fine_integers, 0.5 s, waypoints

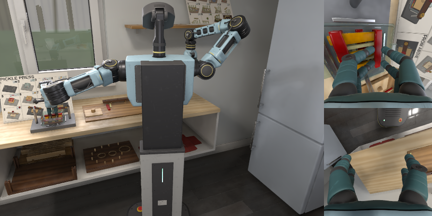R 348 -218 317, 0 0 -100, 0 100 0, 112, tips 19 -66 131, 19 66 131, -19 66 131, -19 -66 131. L 309 647 75, 44 13 -89, 85 26 46, 13, tips 19 14 131, 19 -15 131, -19 -15 131, -19 14 131. Base. Camera -1078 95 656, 92 -9 -38, -9 -100 1
34787,-21759,31703,2,-31395,-2,11170,1859,-6587,13115,1857,6571,13121,-1857,6571,13121,-1857,-6572,13120,30875,64741,7457,16719,22508,5457,1274,1859,1430,13098,1857,-1464,13121,-1857,-1476,13086,-1857,1419,13090,0,0,0

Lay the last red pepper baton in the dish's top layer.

34796,-21760,31702,1,-31403,-24,11170,1859,-6583,13117,1857,6567,13123,-1857,6567,13123,-1857,-6567,13123,28659,64018,11904,18559,24973,541,1414,1859,1724,13099,1857,-1753,13123,-1857,-1767,13088,-1857,1744,13097,-5,-9,-2
